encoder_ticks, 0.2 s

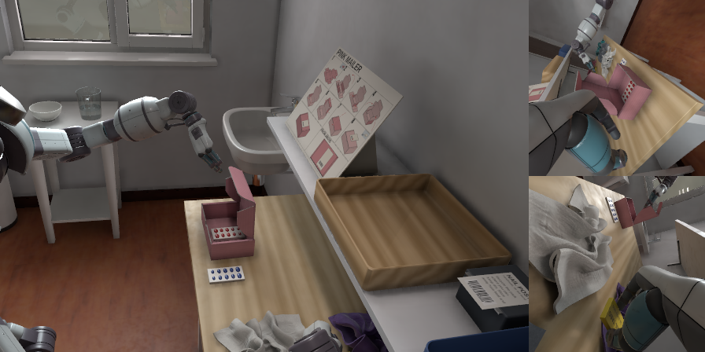R joints 79 46 -29 79 88 -66 -95, 902 -365 853, 63 1 -78, -2 100 0, 21, tips 21 32 153, 22 92 154, 9 56 79. L joints 56 58 -3 102 91 -76 -83, 733 441 917, 57 2 -82, -4 100 0, 10, tips 22 -37 153, 24 -79 155, 9 -55 93. Torso joints 347. Base. Camera 512 -977 1746, 23 83 -51, 97 -22 8
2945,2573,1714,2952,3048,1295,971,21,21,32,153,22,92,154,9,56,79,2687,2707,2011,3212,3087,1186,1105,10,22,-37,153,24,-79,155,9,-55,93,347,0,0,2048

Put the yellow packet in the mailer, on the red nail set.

2943,2583,1714,3011,3035,1291,1028,6,22,43,151,23,80,153,9,56,79,2686,2706,2012,3211,3088,1187,1105,9,22,-37,153,24,-79,155,9,-54,92,347,0,0,2048
